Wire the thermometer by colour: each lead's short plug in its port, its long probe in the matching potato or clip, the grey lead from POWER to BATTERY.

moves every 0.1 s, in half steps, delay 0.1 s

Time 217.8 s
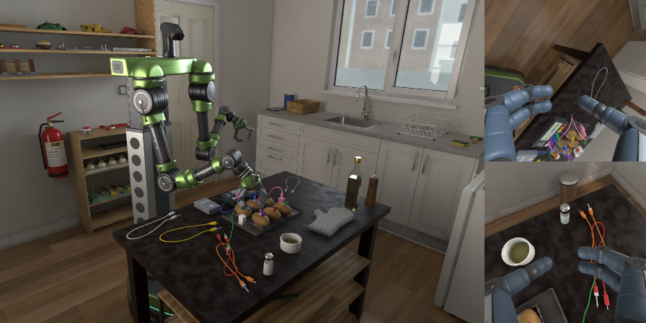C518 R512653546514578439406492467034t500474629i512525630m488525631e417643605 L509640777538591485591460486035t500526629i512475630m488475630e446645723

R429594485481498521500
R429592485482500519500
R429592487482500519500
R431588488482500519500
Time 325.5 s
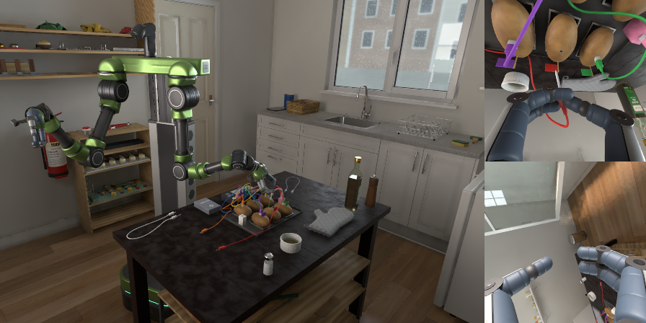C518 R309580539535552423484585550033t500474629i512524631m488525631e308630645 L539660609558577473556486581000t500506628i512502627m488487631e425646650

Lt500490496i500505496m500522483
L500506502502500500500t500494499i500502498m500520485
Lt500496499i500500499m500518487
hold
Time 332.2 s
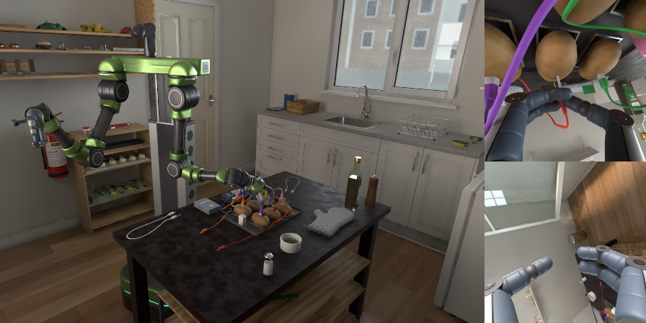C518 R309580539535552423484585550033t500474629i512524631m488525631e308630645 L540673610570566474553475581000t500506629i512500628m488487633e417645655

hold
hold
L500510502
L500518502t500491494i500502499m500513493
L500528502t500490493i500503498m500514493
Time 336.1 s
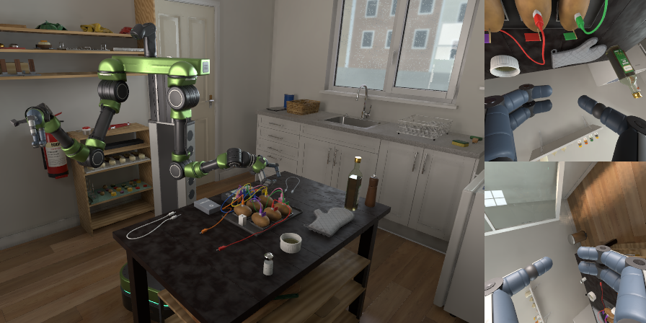C518 R309580539535552423484585550033t500474629i512524631m488525631e308630645 L544642609576558471556464574034t500526630i512474630m488475631e421646652

hold
hold
hold
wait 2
L498500500 B500500501
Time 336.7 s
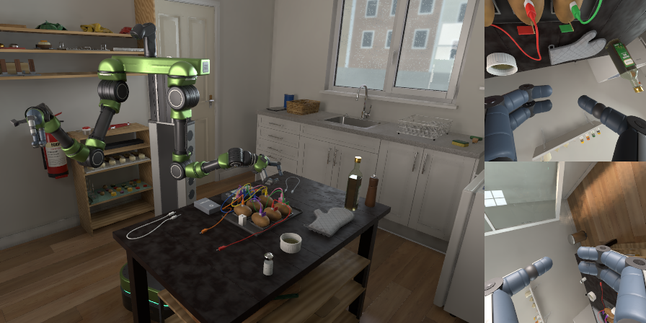C518 R309580539535552423484585550033t500474629i512524631m488525631e308630645 L546641608577556470556461573034t500526630i512474630m488475631e422646651

L495498497 B500501503
L493498494 B500501504
L493498493500502500500 B500501504
L492500490 B500501505
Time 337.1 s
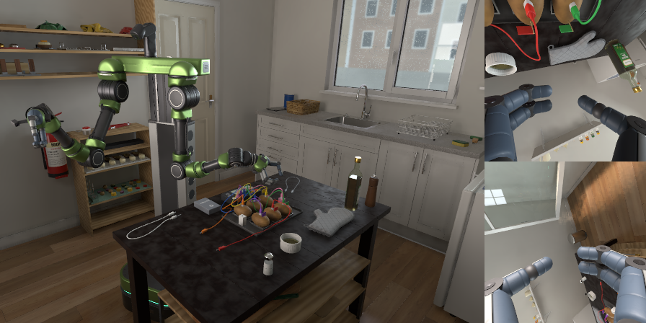C518 R310580539536552423483585550033t500474629i512524631m488525631e308630644 L546641608577556471556461573034t500526630i512474630m488475631e422646652

L488500489500504500500 B500501506
L486500487 B501502507
L485498485498504500500 B501502508
L484500480498504500500 B500502509
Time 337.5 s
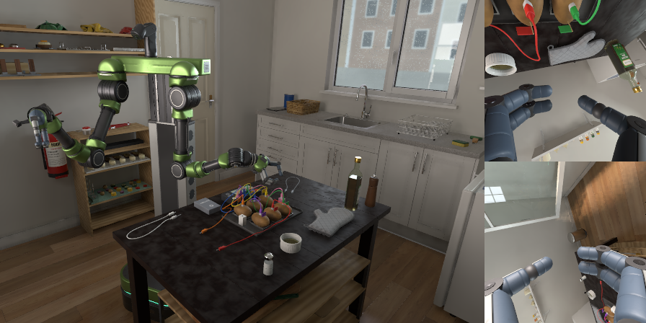C518 R314580537538552423482585550033t500474629i512524631m488525631e309630643 L546641609577556471556461573034t500526630i512474630m488475631e423646653

L482500478500506500500 B500502510
L480500479500506500500 B500503511
L478498477500506500500 B501503512
L477500473500506500500 B501503512
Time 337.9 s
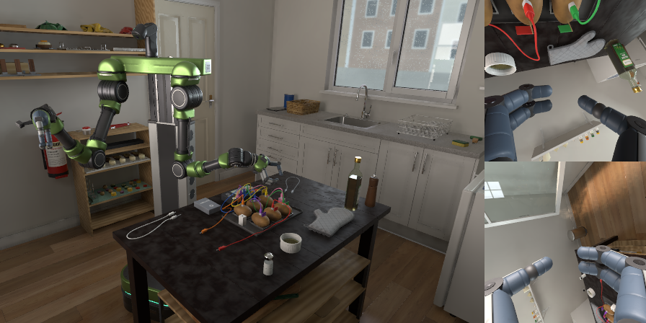C518 R319580534540552425481585549033t500474629i512524631m488525631e312630640 L546641609578556471556461574034t500526630i512474630m488475631e424646654

L475498470500506500500 B501503513
L474498468500508500500 B500503514
L472498468500508500500 B500503515
L472500468500508500500 B500503516
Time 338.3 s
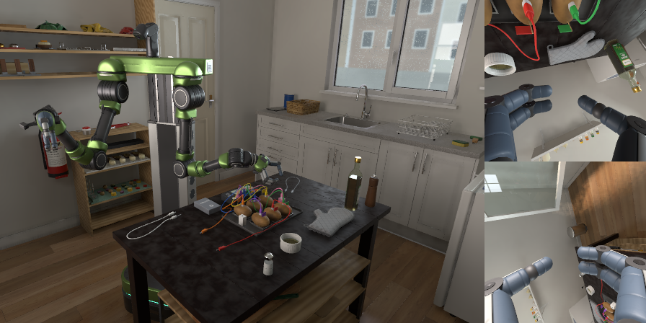C518 R328580530543552427479585548033t500474629i512524631m488525631e316630635 L546641609578556471556461573034t500526630i512474630m488475631e426645657

L470500467500508500500 B501504516
L467500463498508500500 B501504517
L466500458498510502500 B501504518
L466500458500510502500 B500504519
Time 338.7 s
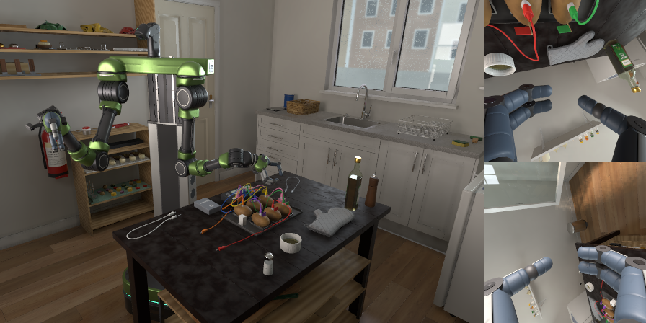C518 R336580527547552429477585547033t500474629i512524631m488525631e319630632 L546641609578556471555461574034t500526630i512474630m488475631e427645660

L463498460500510500500 B500505519
L464498458500510500500 B501505519
L462500455500510500500 B501505520
L461500453500510500500 B501505521
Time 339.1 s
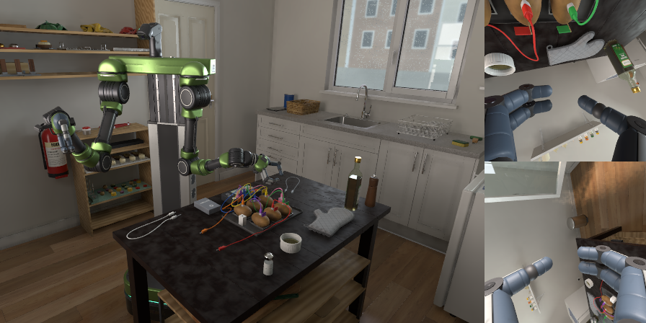C518 R347580524551552431474585546033t500474629i512524631m488525631e324630627 L546641609578556471555461574034t500526630i512474630m488475631e430645663

L459498451500512500500 B501505522
L457498450500512500500 B501505522
L457498450498512500500 B500505523
L455500450498512500500 B500505523
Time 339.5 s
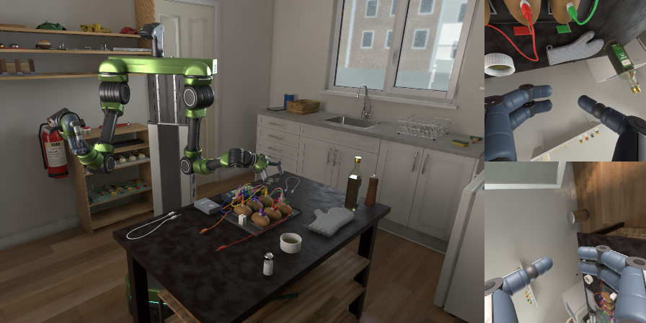C518 R360580520555552435471585544033t500474629i512524631m488525631e330630622 L546641609578556471555461574034t500526630i512474630m488475631e433645667

L455500450500512502500 B501505523
L456500448500512502500 B501505523
L454500446500512500500 B501506524
L454498444500512500500 B501506525
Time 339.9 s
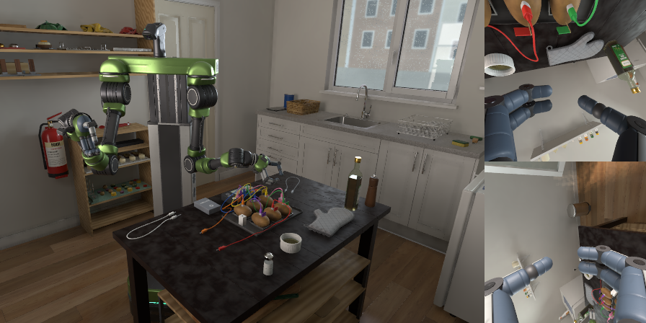C518 R376580517560552440467585541033t500474629i512524631m488525631e338630616 L546641610578556471555461574034t500526630i512474630m488475631e439645673

L454498446500512500500 B501506525
L452498445500512500500 B501505525
L452498445498514500500 B501506525
L451500443498514500500 B501506525
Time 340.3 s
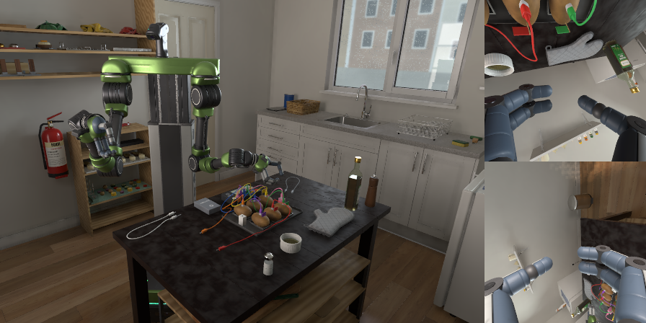C518 R389580516564552444465585539033t500474629i512524631m488525631e344630612 L547641610578556472555461574034t500526630i512474630m488475631e443645676

L453500443500514502500 B500506525
L453500443500512502500 B500505525
L451498443500512500500 B501506526
L451498443500514500500 B501506526
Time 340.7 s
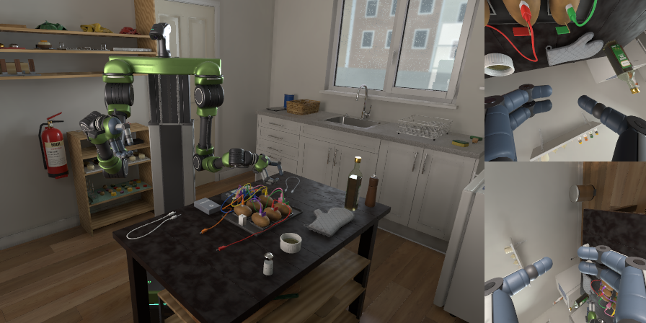C518 R405580516568552449462585536033t500474629i512524631m488525631e352630608 L546641610578556471555462574034t500526630i512474630m488475631e448645681

L451500441500514500500 B501506525
L453500441500514500500 B501506525
L451498443500512500500 B501506525
L451498443500512500500 B501506525
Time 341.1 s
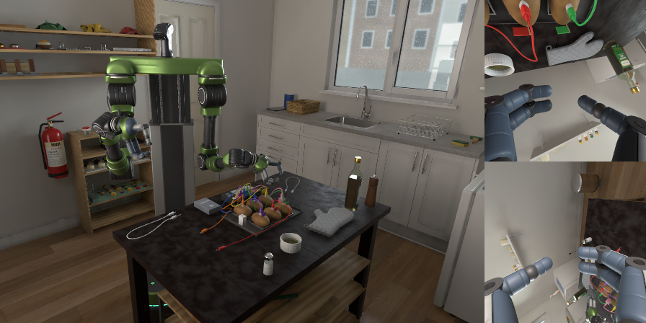C518 R420580516572552454459585533033t500474629i512524631m488525631e361630604 L547641610578556471555461574034t500526630i512474630m488475631e454645684

L450498445498512502500 B501506525
L452500445498514502500 B501505525
L454500446500514500500 B501505525
L452498445500512500500 B501506524
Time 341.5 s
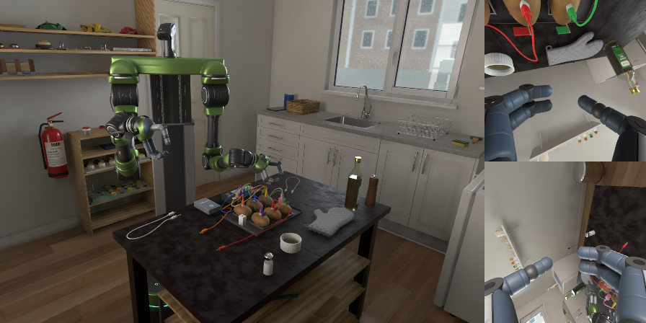C518 R435580518575552460457585530033t500474629i512524631m488525631e370630601 L546641610578556471555462574034t500526630i512474630m488475631e459645687

L452498445500512500500 B501506524
L454498446500512500500 B500505524
L456500448500512500500 B500505524
L456498448500512500500 B501505523
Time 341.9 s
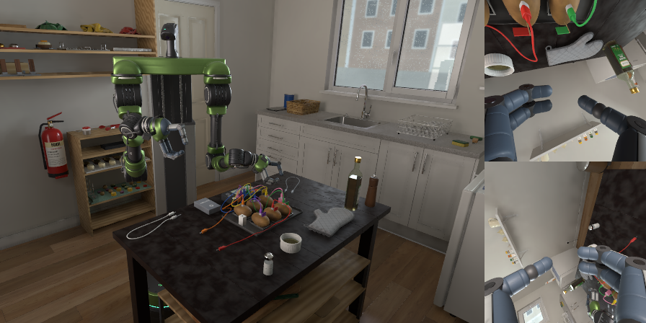C518 R450580521578552465455585527033t500474629i512524631m488525631e378630599 L546641610578556472555461574034t500526630i512474630m488475631e463646689

L457498450500512502500 B501505522
L458498448500512502500 B501505521
L459498451498512500500 B501505521
L459500453498510500500 B501505521
